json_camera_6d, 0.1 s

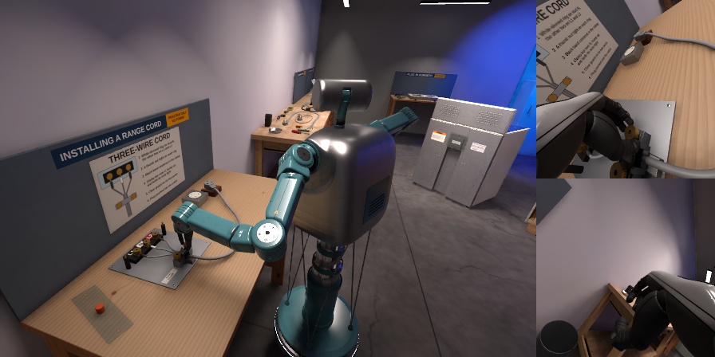R 417 -147 1656, -47 46 75, -37 -88 30, 18, tips 17 23 106, 17 70 108, 6 44 75. L -309 247 964, -3 90 44, 58 38 -72, 25, tips 16 -27 124, 25 -68 126, 6 -67 125. Base. Camera 723, 4 -89 -45
{"right": {"position": [0.417, -0.147, 1.656], "rotation": [-0.799, 0.134, -0.586, -0.370, -0.877, 0.305], "gripper": 0.018, "thumb": [0.017, 0.023, 0.106], "index": [0.017, 0.070, 0.108], "middle": [0.006, 0.044, 0.075]}, "left": {"position": [-0.309, 0.247, 0.964], "rotation": [0.816, -0.232, 0.530, 0.578, 0.379, -0.723], "gripper": 0.025, "thumb": [0.016, -0.027, 0.124], "index": [0.025, -0.068, 0.126], "middle": [0.006, -0.067, 0.125]}, "base": [0.000, 0.000, 0.000]}

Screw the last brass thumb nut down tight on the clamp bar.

{"right": {"position": [0.417, -0.148, 1.656], "rotation": [-0.799, 0.133, -0.586, -0.370, -0.877, 0.305], "gripper": 0.019, "thumb": [0.017, 0.023, 0.106], "index": [0.017, 0.070, 0.108], "middle": [0.006, 0.044, 0.075]}, "left": {"position": [-0.307, 0.245, 0.965], "rotation": [0.510, -0.368, 0.778, 0.859, 0.251, -0.445], "gripper": 0.035, "thumb": [0.016, -0.022, 0.124], "index": [0.024, -0.072, 0.125], "middle": [0.006, -0.072, 0.125]}, "base": [0.000, 0.000, 0.000]}
